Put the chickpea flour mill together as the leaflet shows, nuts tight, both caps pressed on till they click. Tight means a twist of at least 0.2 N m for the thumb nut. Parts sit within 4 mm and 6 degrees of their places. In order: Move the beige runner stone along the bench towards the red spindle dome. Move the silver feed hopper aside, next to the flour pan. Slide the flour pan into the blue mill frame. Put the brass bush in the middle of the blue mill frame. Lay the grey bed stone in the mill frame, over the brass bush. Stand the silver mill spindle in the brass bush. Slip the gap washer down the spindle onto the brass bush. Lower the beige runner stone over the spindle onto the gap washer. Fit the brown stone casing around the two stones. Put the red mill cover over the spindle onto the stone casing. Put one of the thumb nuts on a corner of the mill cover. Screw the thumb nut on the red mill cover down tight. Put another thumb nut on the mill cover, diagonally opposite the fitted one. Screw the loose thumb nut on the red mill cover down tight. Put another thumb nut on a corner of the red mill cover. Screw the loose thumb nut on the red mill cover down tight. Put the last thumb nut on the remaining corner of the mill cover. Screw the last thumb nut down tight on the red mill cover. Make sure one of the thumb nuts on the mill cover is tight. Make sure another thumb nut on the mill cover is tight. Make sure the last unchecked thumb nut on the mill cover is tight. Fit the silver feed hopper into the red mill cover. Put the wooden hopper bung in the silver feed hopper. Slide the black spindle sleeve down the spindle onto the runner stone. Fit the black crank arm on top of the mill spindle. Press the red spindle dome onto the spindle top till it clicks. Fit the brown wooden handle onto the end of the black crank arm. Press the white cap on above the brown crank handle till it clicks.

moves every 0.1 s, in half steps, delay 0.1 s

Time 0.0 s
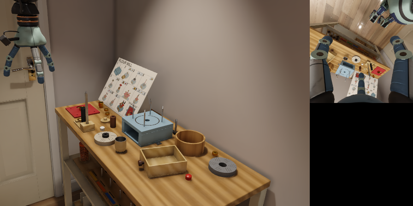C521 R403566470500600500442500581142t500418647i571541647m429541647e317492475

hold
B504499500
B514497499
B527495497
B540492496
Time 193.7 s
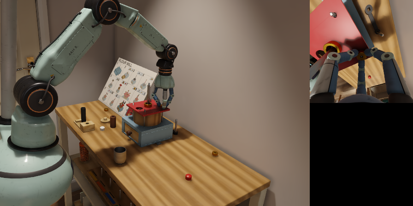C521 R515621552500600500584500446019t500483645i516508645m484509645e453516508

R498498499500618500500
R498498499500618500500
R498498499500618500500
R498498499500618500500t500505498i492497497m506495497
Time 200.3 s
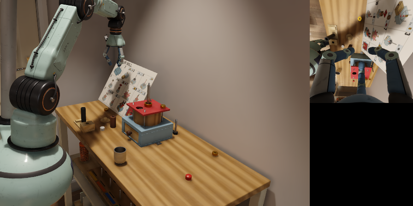C521 R452587612501600500597499524039t500472647i524514647m476514646e426516530

R439576556502460501500
R466602532502478501500
R489618511502492501500
R500622500
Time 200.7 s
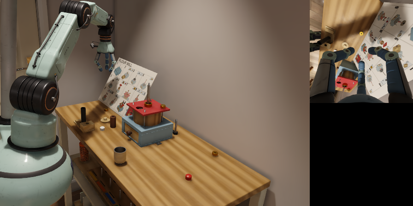C521 R438602624501600499586500552039t500472647i524514647m476514646e422525540

R501624498
R501620498
R501608498
R501580498
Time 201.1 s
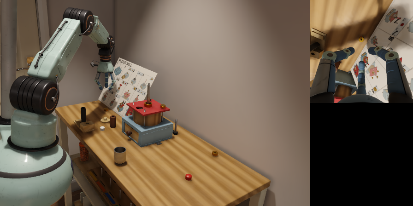C521 R438629624500600500585500552039t500472647i524514647m476514646e423532546

R500550500
R500522500
hold
hold
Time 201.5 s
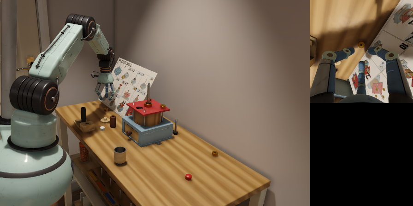C521 R438641624500600500585500552039t500472647i524514647m476514646e424537549

R500500500
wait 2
R500514500
R501528498
R503542500500498500500
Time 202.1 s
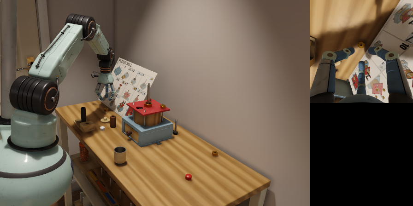C521 R438642624500600500585500552039t500472647i524514647m476514646e424538549

R503548500
R500550500
R498544499
R500538500
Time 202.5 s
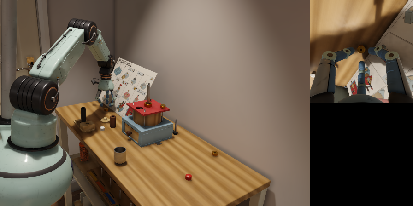C521 R439652624500600500585500553039t500472647i524514647m476514646e425543552

R500530500
R500516500
R500504500
R500500500
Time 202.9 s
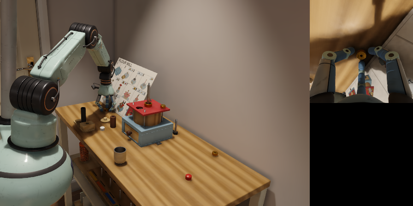C521 R439658624500600500585500553039t500472647i524514647m476514646e425546554

Rt500512500i490494500m509494500
hold
Rt500512500i489494500m509494500
Ri495497500m504497500
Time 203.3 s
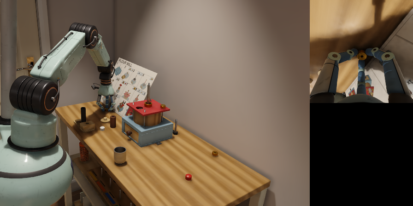C521 R439658624500600500585500553022t500482647i517510647m483510647e425546554

Rt500503498i495497497m504498498
Rt500508495i489493493m510494494
Rt500513492i483490489m516491490
hold
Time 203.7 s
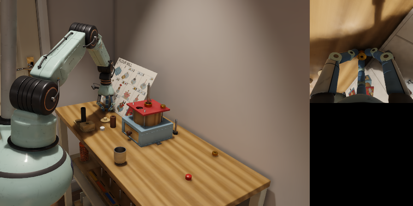C521 R439658624500600500585500553019t500483647i515509647m484510646e425546554

Rm516491491
Ri484492491
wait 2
R501484498
R504466495500494500500
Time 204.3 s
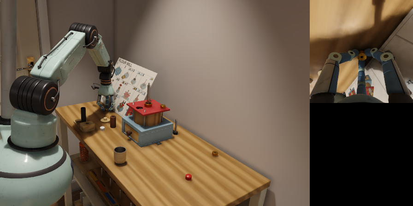C521 R439658624500600500585500553018t500484646i515508646m484510646e425546554

R514446478500470500500
R526434460500446500500
R536438444500428500500
R542452436497418500500
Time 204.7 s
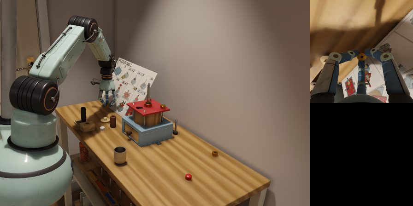C521 R441648620500600501571499570018t500484646i515508646m484510646e427537548

R546456434497412500500
R546456434500412500500
R544458433500412500500
R544458433498412499500
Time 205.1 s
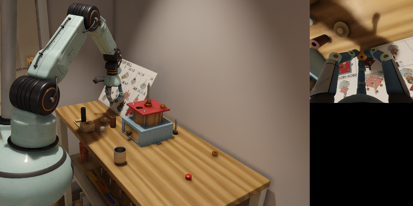C521 R451638606500600501516499599018t500484646i515508646m484510646e430525537

R544458433498412499500
R544458433498412499500
R543458435498412499500
R544458433498412499500t500511495i483493491m516490491
